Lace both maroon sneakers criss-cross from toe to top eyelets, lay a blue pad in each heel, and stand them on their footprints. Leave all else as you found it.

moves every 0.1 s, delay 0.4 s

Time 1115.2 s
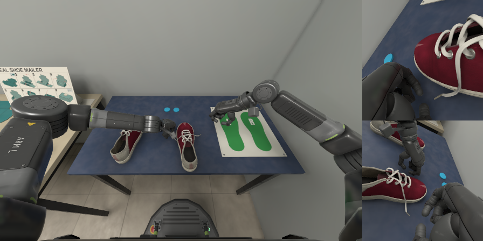C549 R545610340496600492411500545005t518532607i518561608m506543574r490540566l479539559e622576279 L485647350498600501451500413006t517468606i518438608m506456574r490460566l479461560e409562302 E500546

L492480527502483505500
L493482523502485505500e518489507
L495485517502488504500
L496490510501493502500
L498496504
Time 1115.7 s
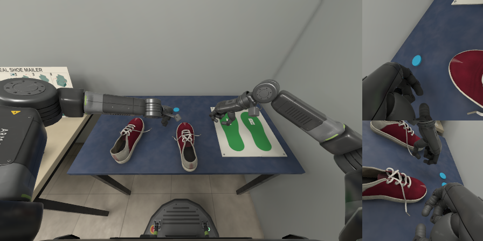C549 R545610340496600492411500546005t518532607i518561608m506543574r490540566l479539559e622576279 L482630359491600502470500405006t517468606i518438608m506456574r490460566l479461560e411550303 E500546

L498498501500499500500
hold
hold
hold
Lt501503504i499496506
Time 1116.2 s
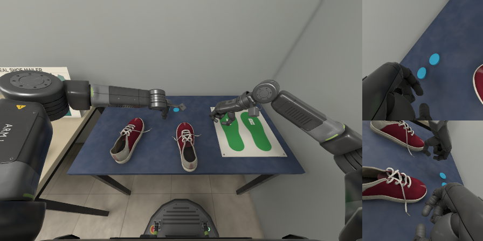C549 R545610340496600492411500545005t518532607i518561608m506543574r490540566l479539559e622576279 L479625366487599502484500401006t517468606i518438608m506456574r490460566l479461560e417547305 E500546

Lt500515514i497483515
Lt500529518i496467517
Lt498538512i498466509
Lt500526504i501475500
Lt498515499
Lt498507498i501495499
hold
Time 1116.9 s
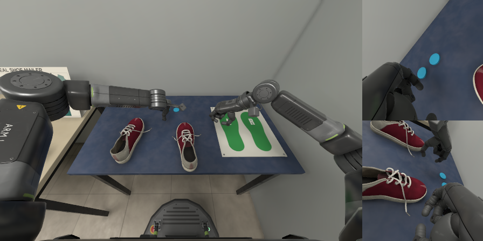C549 R545610340496600492411500546005t518532607i518561608m506543574r490540566l479539559e622576279 L479625366487599502484500401040t518489623i514412626m506456575r490460566l479461560e417547305 E500546

hold
hold
hold
R501499497502502501500 L498492511t500492502i500502501
R503500494504505502500 L497485524t500487502i500508502
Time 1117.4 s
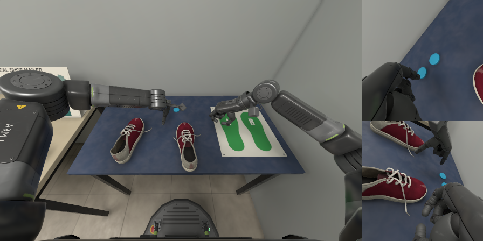C549 R545610340496600492411500546005t518532607i518561608m506543574r490540566l479539559e622576279 L479625366487599502484500401072t515512623i515394624m506456575r490460566l479461560e417547305 E500546

R507502490507508503500 L497482537t500484501i500511501
R509503486510511505500 L496485544t500488500i500512501e520500507
R510503484512513506500 L495491548501500501500t500491499e525506508
R510503483513513506500 L495497550i500509499e531513509
R510503483513513506500 L495509546t500495500i500501500m500500499e534523509
R510504483513514506500 L495520543t500491500i500505500m500500497r500500498l500500498e539531507
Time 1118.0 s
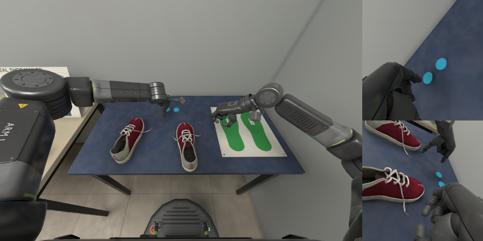C549 R547611338493600497414496551005t518532607i518561608m506543574r490540566l479539559e625576275 L479621374487599502484500401056t515500625i515403626m506456575r490460566l479461560e419546306 E500546

R510504483512514506500 L496534531t500499500m500501500r499500500l500500499e537537504
R510503483512514506500 L497540519t500499500i500503500r499500500e533537501
R508503484512512506500 L498536509t500495500i500507500m500500499r500499498l500499499
R507503485511511505500 L498527506t500501500i500500499m500499500r501500501l500500501
R507503486511511505500 L499516503t500503500i499500499
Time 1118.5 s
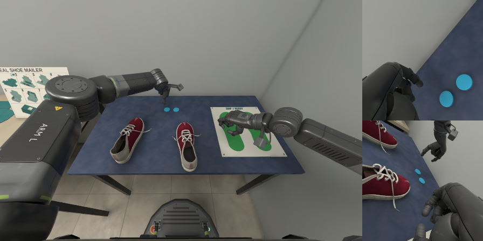C549 R552613332485597521429475566005t518532607i518561608m506543574r490540566l479539559e635571255 L476623398486599502484500401040t515489624i515412626m506456573r490460566l479461560e434554311 E500546

R508503487511512505500e502495483 L499508501
R507503486511511505500e501499484 Lm500500501
R508504485511512505500
R508504484512513506500
R508504484513514507500
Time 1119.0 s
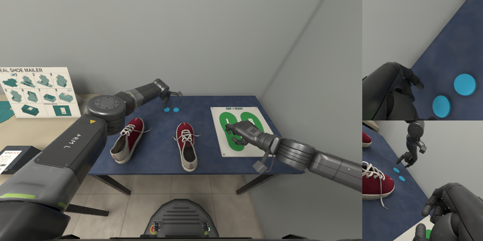C549 R557615325483589542447455572005t518532607i518561608m506543574r490540566l479539559e639565241 L475638405486599502484500401036t515487624i515417625m506456573r490460566l478461559e447568310 E500546

R508504483514514506500
R508504483513514506500
R508504483513513506500
R508505484513513506500
R507505485512512505500
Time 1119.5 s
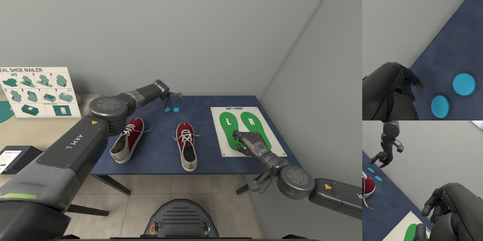C549 R561617319485577562468437571005t518532607i518561608m506543574r490540566l479539559e640566235 L475639405486599503484500401038t515490624i514416625m506456574r491460566l478461560e447569310 E500546

R505503489509510504500
R503501492506507502500
R502501495504504502500
R501501496503503501500
hold
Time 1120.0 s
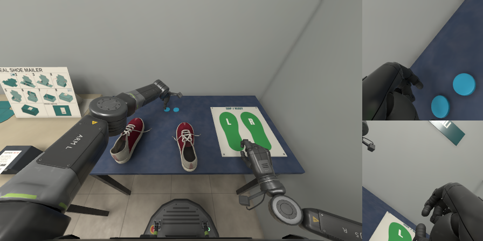C549 R566619312494560579491420560005t518532607i518561608m506543574r490540566l479539559e637579226 L475639405486599503484500401038t515490624i514416625m506456574r491460566l478461560e447569310 E500546

hold
hold
L499508499
L499517499
L499521498
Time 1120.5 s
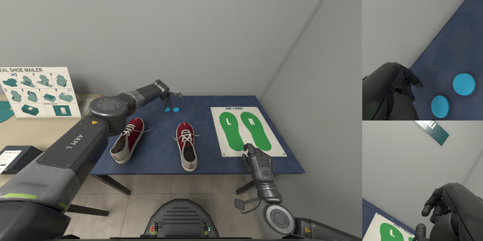C549 R568619309499554584499416554005t518532607i518561608m506543574r490540566l479539559e634585222 L475639405486599503484500401038t515490624i514416625m506456574r491460566l478461560e447569310 E500546

L499517499
L499513500
L499509500
L499505499
hold
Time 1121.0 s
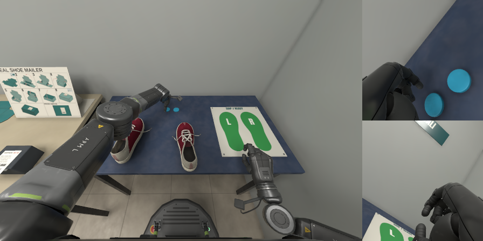C549 R568619309499555584499416555005t518532607i518561608m506543574r490540566l479539559e634585222 L475645404486599502484500401038t515490624i514416625m506456574r491460566l478461560e450573309 E500546

hold
Lt500497500i500504500
Lt500495500i500506500
hold
Lt500495500i500505500
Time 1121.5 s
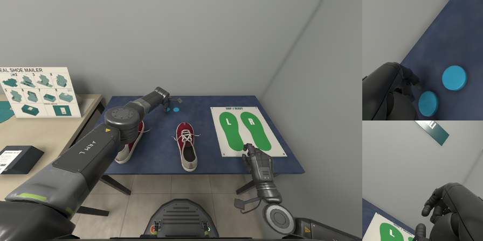C549 R568619310499555584499416555005t518532607i518561608m506543574r490540566l479539559e634585222 L475649405486599503484500401038t515490624i514416625m506456574r491460566l478461560e455577308 E500546

Li501505500
Lt501496500
Lt501496500i501504500
Lt501496500
Lt501496500i500503500
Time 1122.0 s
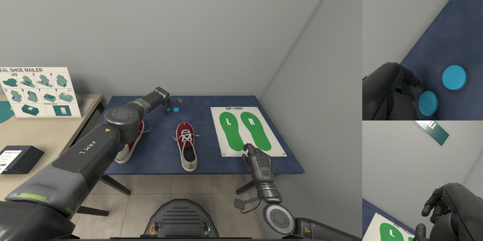C549 R568619310499554584499416554005t518532607i518561608m506543574r490540566l479539559e634585222 L475649405486599502484500401031t514486624i514423625m506456574r491460566l478461560e455576308 E500546

Lt500496500i499503500
Lt500496500
Lt500495500i499503500
Lt500498500i500501500
Lt501495499i501505499m500500498r500500498l501500498
Lm500500497r500500497l501500497
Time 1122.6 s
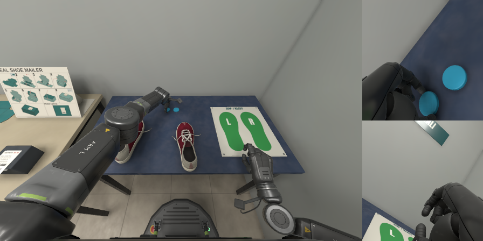C549 R568619310499555584499416554005t518532607i518561608m506543574r490540566l479539559e634585222 L475648405486599502484500401024t515481624i515429625m506456574r491460566l478461560e455576308 E500546

Lt501494499i501506499m500500497
Lm500500497r500500497l500500497
Lm500500497r500500497
Lm500500497l500499498
Lm500500497r499499498
L500492500
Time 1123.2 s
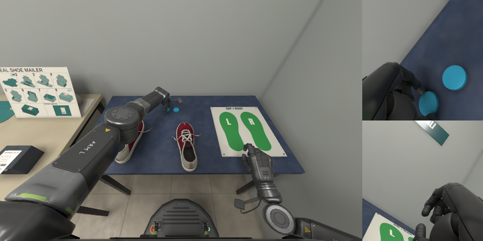C549 R568619310499555584499416554005t518532607i518561608m506543574r490540566l479539559e634585222 L475648405486599502484500401022t515480624i515430625m506456571r491460564l479461557e455576308 E500546

L500478500m500500498r499499498l500499499
L500462497
L502452490
L506452479
L510457468
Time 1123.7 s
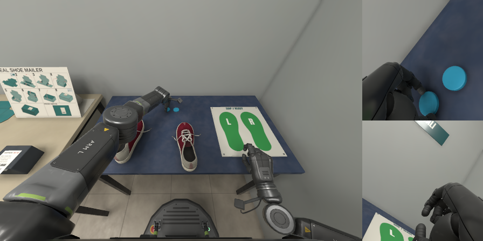C549 R568619309499555584499416555005t518532607i518561608m506543574r490540566l479539559e634585222 L475647404486599502484500401022t515480624i515430625m506456567r490459560l479460555e454576308 E500546

R500499499 L514465460499499500500
L516470456
L517478453498498500500
L518486451497496500500e490481497
L520493449497495500500e496486498
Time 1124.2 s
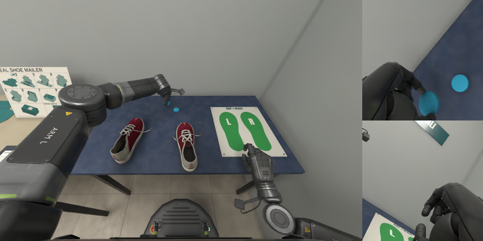C549 R568619310499555584499416554005t518532607i518561608m506543574r490540566l479539559e634585222 L479626396486599503485501401022t515480624i515430625m506456566r490459559l478459554e435558311 E500546

L521498448497495501500e503490500
L520500449497494501500e507493501
L520500448497494501500e510495502
L520499449497494500500e512495502
L521500449497494500500e517497503
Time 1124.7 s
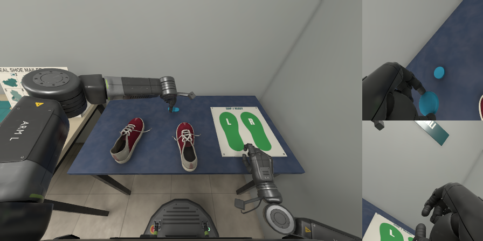C549 R568619310499554584499416554005t518532607i518561608m506543574r490540566l479539559e634584222 L488618372486599500490499400022t515480624i515430625m506456566r490459559l478459554e427547309 E500546

L521500449497494501500e520496503
L521501448497495501500e522498503
L520499449497495501500e524500503
L520500449497494501500e527502503
L519501450497494501500e531503502
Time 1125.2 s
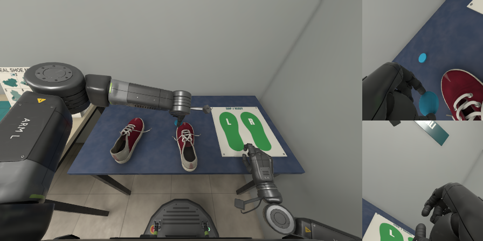C549 R568619310499554584498416554005t518532607i518561608m506543574r490540566l479539559e634584222 L499618347485599495501495400022t515480624i515430625m506456566r490459559l478459554e430544310 E500546

L519502451497494501500
L515509461498496500500
L508520477498498500500
L501521493499499500500
L499512500
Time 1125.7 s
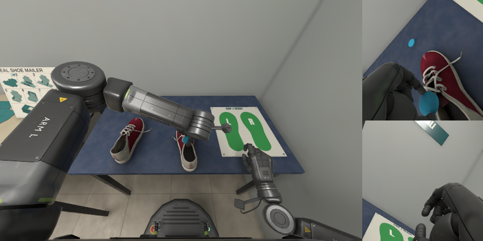C549 R568620310499554584499416554005t518532607i518561608m506543574r490540566l479539559e634585222 L510619321484598489511491401022t515480624i515430625m506456566r490459559l478459554e443545311 E500546

hold
hold
L499499500
hold
hold
